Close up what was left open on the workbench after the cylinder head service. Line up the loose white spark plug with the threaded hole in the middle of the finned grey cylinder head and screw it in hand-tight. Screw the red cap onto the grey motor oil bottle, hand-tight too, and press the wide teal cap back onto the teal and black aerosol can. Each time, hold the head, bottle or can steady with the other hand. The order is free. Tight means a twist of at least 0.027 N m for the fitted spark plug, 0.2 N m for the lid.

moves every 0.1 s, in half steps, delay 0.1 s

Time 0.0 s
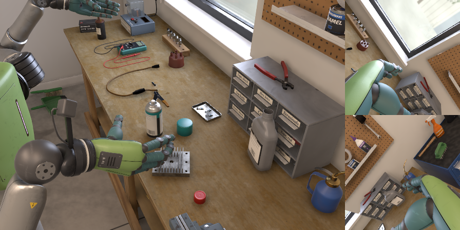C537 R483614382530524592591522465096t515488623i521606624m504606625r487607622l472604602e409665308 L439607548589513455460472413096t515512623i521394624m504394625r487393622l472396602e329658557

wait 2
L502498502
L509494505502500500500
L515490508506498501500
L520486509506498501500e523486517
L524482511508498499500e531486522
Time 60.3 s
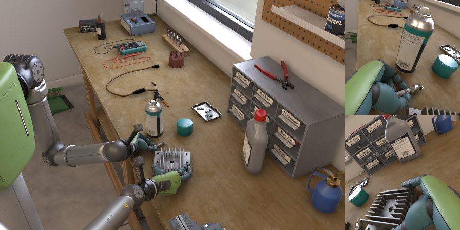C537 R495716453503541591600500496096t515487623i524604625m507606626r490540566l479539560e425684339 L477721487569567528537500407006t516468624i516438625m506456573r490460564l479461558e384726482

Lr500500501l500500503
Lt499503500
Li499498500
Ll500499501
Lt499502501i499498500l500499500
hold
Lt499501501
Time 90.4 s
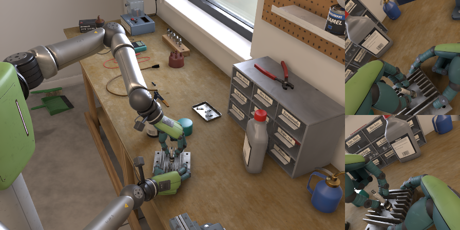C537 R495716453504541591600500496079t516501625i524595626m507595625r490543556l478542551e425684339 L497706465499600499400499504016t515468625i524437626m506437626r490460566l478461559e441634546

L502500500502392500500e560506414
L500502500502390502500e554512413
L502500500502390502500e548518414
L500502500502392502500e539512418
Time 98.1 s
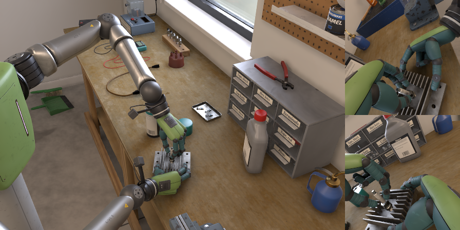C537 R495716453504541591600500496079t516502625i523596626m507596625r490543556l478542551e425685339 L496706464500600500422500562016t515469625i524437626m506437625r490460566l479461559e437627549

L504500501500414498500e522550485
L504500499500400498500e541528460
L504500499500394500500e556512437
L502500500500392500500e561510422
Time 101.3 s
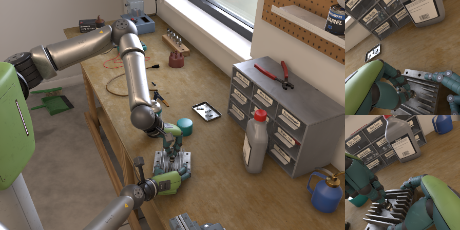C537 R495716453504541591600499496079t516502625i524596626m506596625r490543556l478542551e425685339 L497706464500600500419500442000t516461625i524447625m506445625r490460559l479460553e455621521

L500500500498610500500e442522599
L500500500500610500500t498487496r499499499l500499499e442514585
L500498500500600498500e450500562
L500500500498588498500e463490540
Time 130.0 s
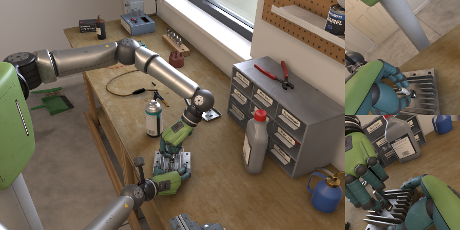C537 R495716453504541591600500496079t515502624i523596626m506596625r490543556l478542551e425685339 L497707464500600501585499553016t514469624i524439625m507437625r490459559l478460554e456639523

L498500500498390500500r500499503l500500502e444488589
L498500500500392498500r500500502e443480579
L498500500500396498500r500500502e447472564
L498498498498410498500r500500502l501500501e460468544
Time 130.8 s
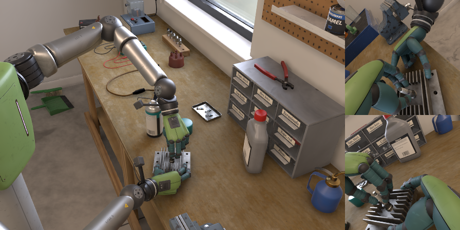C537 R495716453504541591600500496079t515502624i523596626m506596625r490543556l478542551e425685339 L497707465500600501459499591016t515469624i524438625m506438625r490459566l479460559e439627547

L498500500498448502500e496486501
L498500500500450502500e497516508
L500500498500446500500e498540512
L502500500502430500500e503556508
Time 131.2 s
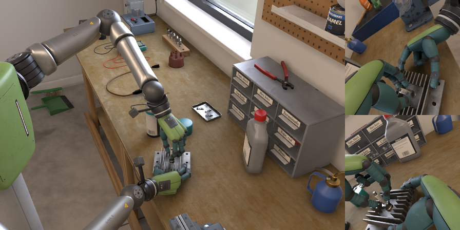C537 R495716453504541591600500496079t515502624i523596626m507596625r490543556l478542551e425685339 L496707464499600500427499569016t515469624i524438625m506438625r490460566l478461559e438623547

L504500501502416500500
L504500501500404498500
L502500500500396498500
L502500500502392500500e560506425
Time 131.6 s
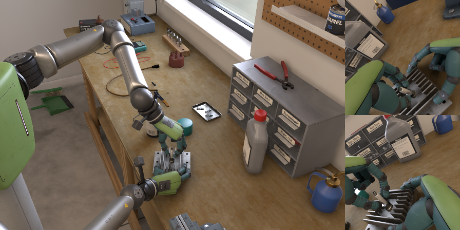C537 R495716453504541591600500496079t515502624i523596626m506596625r490543556l478542551e425685339 L497707465500600500401500515016t515469624i524438625m506438625r490460566l478461559e441632545

L502500500502390502500e562502412
L502500500502390502500e554508411
L500502500502390502500e546518414
L500502500502390502500e539516418
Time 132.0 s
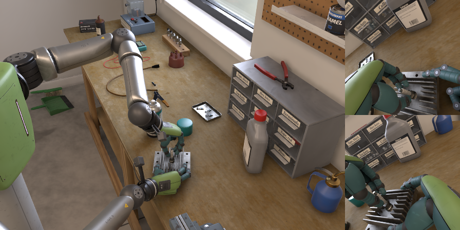C537 R495716453504541591600500496079t515502624i523596626m507596625r490543556l478542551e425685339 L497706465500600499415500447016t515469624i524438625m506438625r490460566l478461559e453634529

L500502500502390502500e533488418
L500500498500398502500e525458422
L502498498500410502500e517458437
L502498500500440502500e508476460
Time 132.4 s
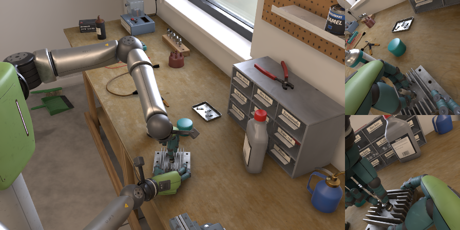C537 R495716453504541591600500496079t515502624i523596626m507596625r490543556l478542551e425685339 L497707464500600500490500401016t515469624i524438625m506438625r490460566l478461559e460632512

L500500500500478500500
L500500502500496500500
hold
hold
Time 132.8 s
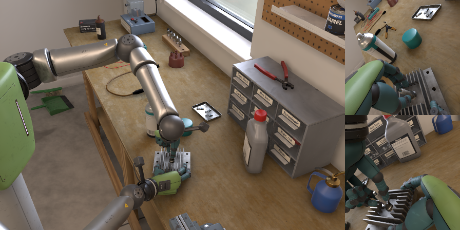C537 R495716453504541591600500496079t515502624i523596626m507596625r490543556l478542551e425685339 L497707464500600500517500401016t515469624i524438625m506438625r490460566l478461559e461629507

L500500500500500500500
Lt500496500i500502501m500504500
Lt500494500i500503501m500505500
Rt501511501i501494501m498494501 Li500504500m500505500
Lt500499500i500506500m500505500
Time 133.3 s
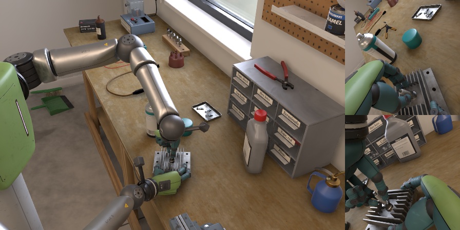C537 R495716453504541591600500496079t515502624i523596626m507596625r490543556l478542551e425685339 L497707465500600500517500401013t515467625i524439626m506440625r490460566l478461559e461629507

Li500506500m500505500
Li500506500m500505500
Lt500497499i500502499m500501499
Lt501492497i499502498m500502498r500500499l500500499
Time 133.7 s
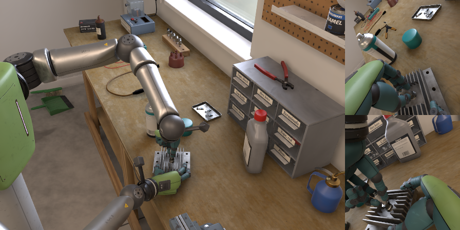C537 R495716453504541591600499496079t515501625i524595626m507595626r490543556l478542551e425685339 L497707465500600500517500401005t515466625i524446626m506446626r490460566l478461559e461629507

L500502498500510500500t501492498r500500497l501500497
L500500500500540500500
L500500500500572500500t500493499i500502500m500503499r500500497l501499497e490476526
L500500502500594500500t500492497i500503499m500504498r500500497l501500498e483470539
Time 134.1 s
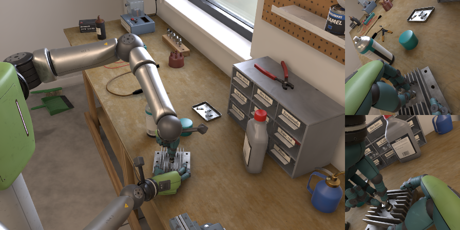C537 R495716453504541591600499496079t515501625i524595626m507595626r490543556l478542551e425685339 L497707464500600500503500400003t516464624i523447624m506445625r490460564l479461557e461628508

L500500500500606500500t500491497i499504499l500500498e478470556
L500500500500608500500t500490497m500505498r500500497l500500498e471476567
L498500500500608500500t500488497l500500498e463482576
L498500500498608500500i499504498r500499497l500499498e454498589
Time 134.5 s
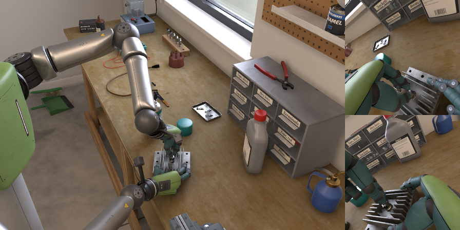C537 R495716453504541591600499496079t515501625i524595626m507595626r490543556l478542551e425685339 L497707464500600500433500426002t516463624i523448625m506446625r490460561l479461554e456622519

L498500500498610500500t499489496l500499498e446518601
L500500500498608498500m499506497r500499498e443516591
L500500500498604498500e446504573
L500500500498590498500r499499499l500499499e457496549
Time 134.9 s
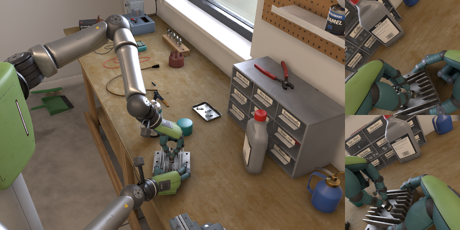C537 R495716453504541591600499496079t515501625i524595626m507595626r490543556l478542551e424685339 L497707464499600501401499489001t516462624i523447625m507445625r490459558l479460552e445623538

L500500500498580500500
L502500500498572500500
L502500500498560500500r500499499
L502498502498550500500e498492500
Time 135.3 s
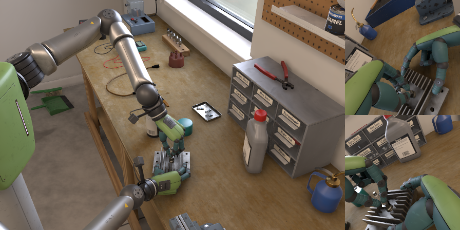C537 R495716453504541591600499496079t515501625i524595626m507595626r490543556l478542551e424685339 L496707464500600501419499559001t516462624i523448624m506446625r490458557l478459551e439621545

L504498499500548498500e497522510
L504498501500548498500t498491497i500503499e498542514
L502498502500554500500t498489496
L502498500500560500500
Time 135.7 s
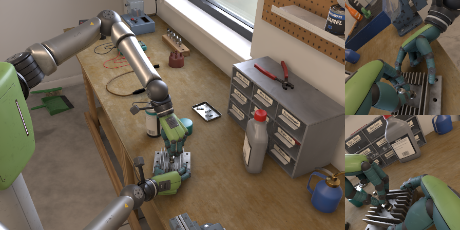C537 R495716453504541591600499496079t515501625i524595626m507595626r490543556l478542551e424685339 L497707464500600500446500584001t516463624i523448624m506446625r490457556l478459551e438624547

L502498500500562500500i499503499
L502498500500572500500
L502498500500590500500e539532460
L502498500500604500500e552524440
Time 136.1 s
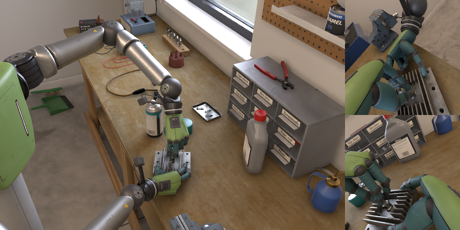C537 R495716453504541591600499496079t515502625i524595626m507595626r490543556l478542551e424685339 L497707465500600500491500600001t516462624i524448624m506446625r490457556l478459551e441634545

L502498500500612500500e558520423
L502498498500612500500e558514413
L502498498502612500500e553508405
L500498498502610500500t497490497e545502407
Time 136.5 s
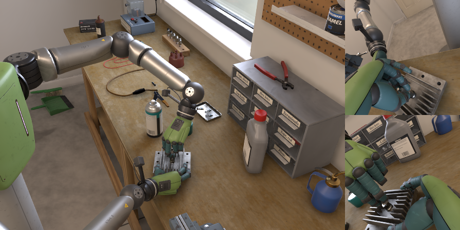C537 R495716453504541591600499496079t515502625i524595626m507595626r490543556l478542551e424685339 L497707465501600499566500575001t516462624i524448625m506446625r490457556l478459551e452638530

L500498500502612500500e537498410
L500498500504606501500e529494423
L500498500504596501500e519492439
Ri499494501m499495500 L500498500504574499500e512490458
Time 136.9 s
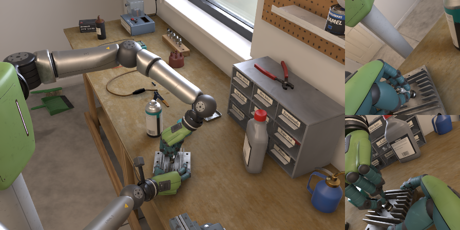C537 R495716453504541591600499496079t515502625i524595626m507595626r490543556l478542551e424685339 L497707464501600498599500514001t515462624i523448624m506445625r490457556l478459551e460638513

L500498500502538500500
Lt497492497
L500498500502502500500t497494497i499502499m500505497
Lt497494498
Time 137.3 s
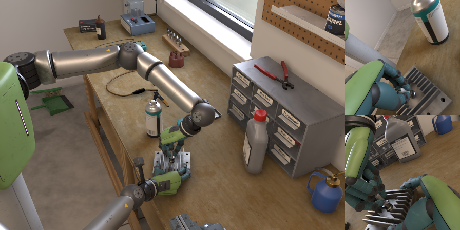C537 R495716453504541591600499496079t515501625i523595626m507595626r490543556l478542551e424685339 L497707464500600499596500471001t515462624i523448624m506445625r490457556l478459551e462637508

Lt498496499i500501500m500503499
L500500500t500499500i500501500m500501500
Lt501500500i500499500m500499500
Lt500501500m500499500
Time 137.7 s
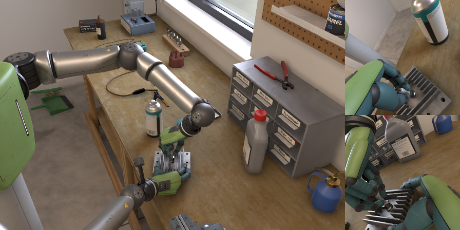C537 R495716453504541591600499496079t515502625i523595626m507595626r490543556l478542551e424685339 L497707464500600500596500471002t515463624i524447625m506445626r490457556l478459551e462637508

L500500500500486500500t500502500i500498500m500498500
L500500500500454500500t499503500i500497500m500497500
L500502500500424500500t500505500i500493500m500494500r500501502l500501501e489508538
L500502500500404500500i500491500r500503503l500501503e482506555
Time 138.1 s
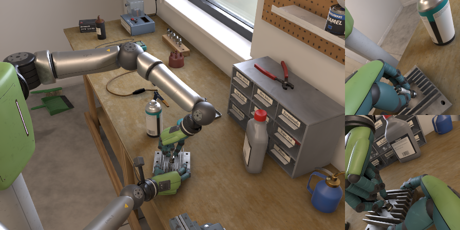C537 R495716453504541591600499496079t515502625i523595626m507595626r490543556l478542551e424685339 L497707464501600500599499486007t515465624i524445625m506442626r490457556l478459551e461638510

L500500500500396500500t500502500r500502506l501503504e472504573
L500498502498392500500i500497501r500501504l501501505e462502586
L500498502498390500500i500500501r500500503e455496591
L498500500498390500500r500500502l501500503e447490593
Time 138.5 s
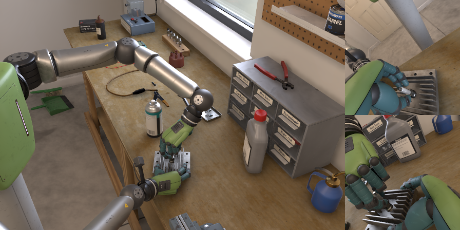C537 R495716453504541591600499496079t515501625i523595626m507595626r490543556l478542551e425685339 L497707464500600501582499558017t515469624i524436625m506437626r490460561l479461555e456639524

L498500500498392500500i500501500r500500502l500500502e444486585
L500500500500390498500r500500502l500500502e440478577
L498500500500400498500r500500502e450470558
L498500498498416498500r500500502l500500501e463466538
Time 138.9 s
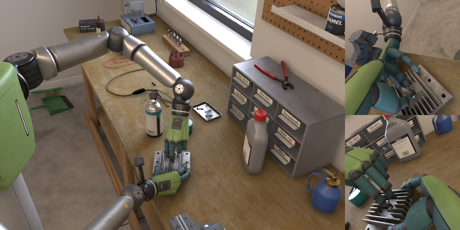C537 R495716453504541591600499496079t515501625i523595626m507595626r490543556l478542551e425685339 L497707465500600501512499599016t515469625i524437626m506437626r490460564l479461558e444635542

L498500498498430498500
L500500498500436500500
L498498500500442500500
L498500498500448500500e495470497
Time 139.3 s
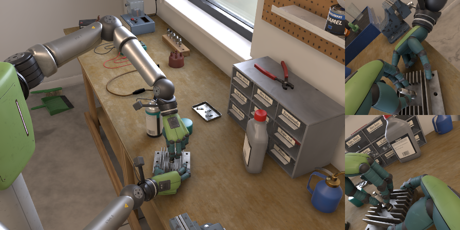C537 R495716453504541591600499496079t515502625i523595626m507595626r490543556l478542551e425685339 L497707465500600501456500590016t515469625i524437626m506437626r490460566l478461559e438627547

L498500498498450502500e496498503
L500502500500448502500e497524508
L502502500500440500500e499546510
L502500500500426500500e508546499
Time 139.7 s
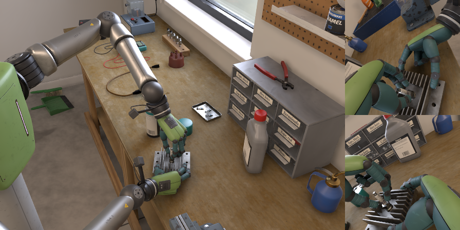C537 R495716453504541591600499496079t515501625i523595626m507595626r490543556l478542551e425685339 L496707464499600500425499567016t515469625i524437626m506437626r490460566l478461559e437625548

L502498502500414500500e523528480
L504498499502402500500e542514456
L504500499502396500500e555508435
L502500500502390500500e560506423
